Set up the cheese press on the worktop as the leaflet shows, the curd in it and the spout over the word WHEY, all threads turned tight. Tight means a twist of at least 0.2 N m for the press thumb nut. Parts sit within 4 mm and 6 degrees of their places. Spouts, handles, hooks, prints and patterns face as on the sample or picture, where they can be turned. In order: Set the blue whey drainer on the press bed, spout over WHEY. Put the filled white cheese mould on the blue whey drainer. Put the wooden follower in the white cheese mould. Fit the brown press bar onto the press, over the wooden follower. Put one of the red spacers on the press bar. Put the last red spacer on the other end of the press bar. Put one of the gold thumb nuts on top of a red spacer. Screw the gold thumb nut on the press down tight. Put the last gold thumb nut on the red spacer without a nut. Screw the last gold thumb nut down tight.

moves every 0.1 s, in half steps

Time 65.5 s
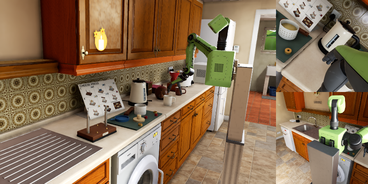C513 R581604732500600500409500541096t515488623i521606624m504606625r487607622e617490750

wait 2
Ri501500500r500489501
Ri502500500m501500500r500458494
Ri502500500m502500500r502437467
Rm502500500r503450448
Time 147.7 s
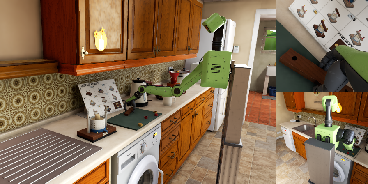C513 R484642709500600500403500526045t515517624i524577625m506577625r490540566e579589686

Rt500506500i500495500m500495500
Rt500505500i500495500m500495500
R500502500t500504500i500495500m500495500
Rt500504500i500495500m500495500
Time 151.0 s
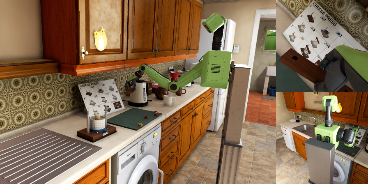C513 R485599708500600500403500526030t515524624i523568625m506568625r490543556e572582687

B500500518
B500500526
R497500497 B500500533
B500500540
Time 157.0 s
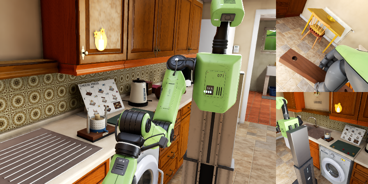C513 R495599364500600500466500406030t515524624i524568625m506568625r490543556e524582449

B499500491
B500500482
B500500472
R496502499 B500500463
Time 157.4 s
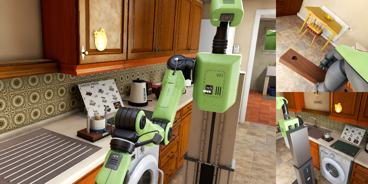C513 R491598368500600500463500407030t515524624i524568625m506568625r490543556e521582453

B500500455
R499498504500502500500 B500500448
B500500441
B500500435
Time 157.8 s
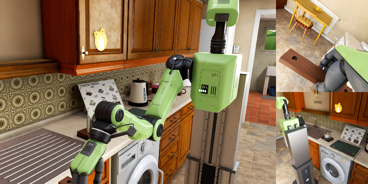C513 R469599386500600500448500414030t515524624i524568625m506568625r490543556e513582464

B500500429
B500500425
R499500502 B500500421
B500500418
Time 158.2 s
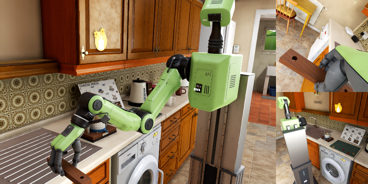C513 R445599416500600500431500428030t515524624i524568625m506568625r490543556e505582482

B500500415
B500500414
B500500414
B500500415
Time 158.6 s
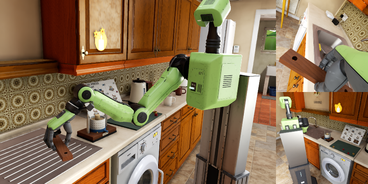C513 R426599455500600500415500447030t515524624i524568625m506568625r490543556e501582505

B500500418
B500500420
B500500424
B500500429
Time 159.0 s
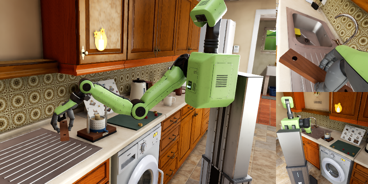C513 R417599496500600500405500468030t515524624i524568625m506568625r490543556e502582526

B500500435
B500500441
B500500448
R501498498 B500500455
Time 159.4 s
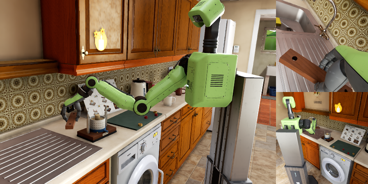C513 R417599527500600500401500485030t515524624i524568625m506568625r490543556e506582542

B500500463
B500500472
R499500497 B500500481
B500500490
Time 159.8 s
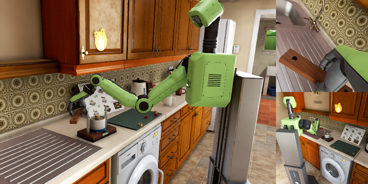C513 R420599542500600500400500494030t515524624i524568625m506568625r490543556e509582549

R499500497t504528491
hold
hold
R501498498500500500500
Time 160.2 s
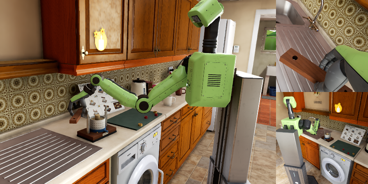C513 R420599543500600500400500495030t516523624i524568625m506568625r490543556e509582550

hold
hold
R500500500
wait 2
R509486529500510500500
R517472559500520500500t502528491
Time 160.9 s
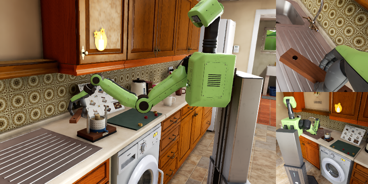C513 R420598544500600500400500497030t516523624i524568625m506568625r490543556e509582551

R523468587500528500500
R527472601501534498500
R529478611501538498500
R531484612501540498500
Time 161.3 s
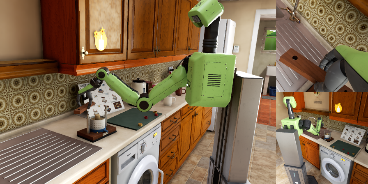C513 R426592564500600499402500520030t516523624i524568625m506568625r490543556e511583563

R532488610500540500500
R533488608502540501500
R533488608503540499500
R531494601503538499500
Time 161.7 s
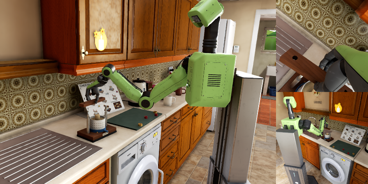C513 R433590587500600500412500547030t516523624i524568625m506568625r490543556e515583577

R522516572503526499500
R513536539502514501500
R505530515500506500500
hold
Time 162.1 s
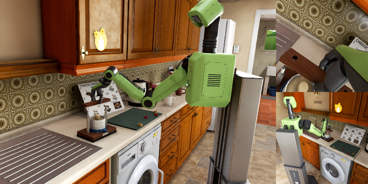C513 R436595597500600500419500559030t516523624i524568625m506568625r490543556e519584583

Rt501528491
hold
R503500499
R504510489500496500500
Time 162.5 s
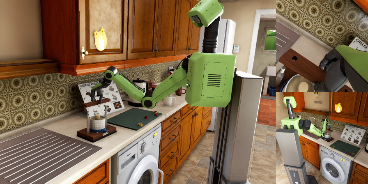C513 R436595597500600500419500559030t515524624i524568625m506568625r490543556e519584583

R506518479500494500500
R506520479500494500500
R503516486
R502514494499498502500
